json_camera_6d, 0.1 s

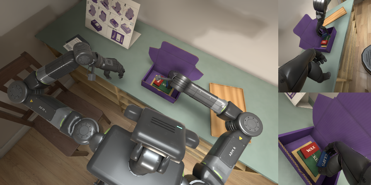R 185 -62 829, -5 40 91, 21 -89 41, 55, tips 13 12 124, 21 82 125, 5 82 126, -13 82 122, -28 78 110. L -132 -85 729, -5 40 91, -97 19 -13, 39, tips 15 -20 124, 21 -74 126, 4 -73 125, -12 -74 121, -27 -77 109. Base. Camera 1602, 5 -40 -91
{"right": {"position": [0.185, -0.062, 0.829], "rotation": [-0.977, -0.208, 0.039, 0.206, -0.891, 0.405], "gripper": 0.055, "thumb": [0.013, 0.012, 0.124], "index": [0.021, 0.082, 0.125], "middle": [0.005, 0.082, 0.126], "ring": [-0.013, 0.082, 0.122], "little": [-0.028, 0.078, 0.110]}, "left": {"position": [-0.132, -0.085, 0.729], "rotation": [0.224, 0.896, -0.383, -0.973, 0.186, -0.135], "gripper": 0.039, "thumb": [0.015, -0.020, 0.124], "index": [0.021, -0.074, 0.126], "middle": [0.004, -0.073, 0.125], "ring": [-0.012, -0.074, 0.121], "little": [-0.027, -0.077, 0.109]}, "base": [0.000, 0.000, 0.000]}

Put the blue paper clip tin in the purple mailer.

{"right": {"position": [0.184, -0.053, 0.850], "rotation": [-0.977, -0.211, 0.037, 0.208, -0.892, 0.402], "gripper": 0.040, "thumb": [0.014, 0.033, 0.122], "index": [0.021, 0.071, 0.125], "middle": [0.004, 0.074, 0.124], "ring": [-0.012, 0.078, 0.121], "little": [-0.028, 0.078, 0.110]}, "left": {"position": [-0.132, -0.085, 0.729], "rotation": [0.224, 0.897, -0.382, -0.973, 0.186, -0.134], "gripper": 0.039, "thumb": [0.015, -0.020, 0.124], "index": [0.021, -0.073, 0.125], "middle": [0.004, -0.074, 0.125], "ring": [-0.012, -0.074, 0.121], "little": [-0.027, -0.076, 0.109]}, "base": [0.000, 0.000, 0.000]}
